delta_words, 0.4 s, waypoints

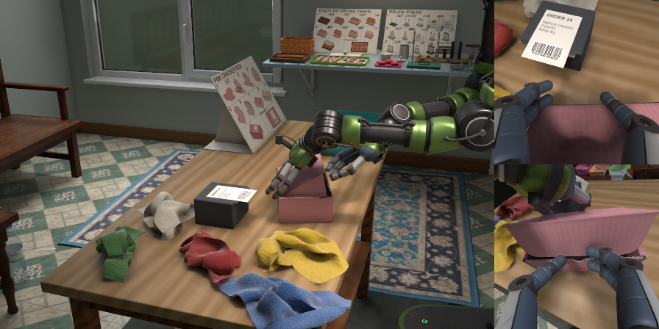R 226 588 1404, -81 58 -8, -6 6 100, 29, tips 0 -24 146, 12 21 146, -12 23 147. L 61 607 1368, -61 79 2, 12 6 99, 70, tips 0 44 146, 12 -43 147, -12 -43 146. Base. Camera 1466, -1 37 93, 100 2 0

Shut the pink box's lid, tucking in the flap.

R left 10 down 3 away 1 tipaway 0 open 3t500500500i500508502m500500500 L right 3 up 2 away 1 tipleft 17 close 1t500502500i500500500m500503500
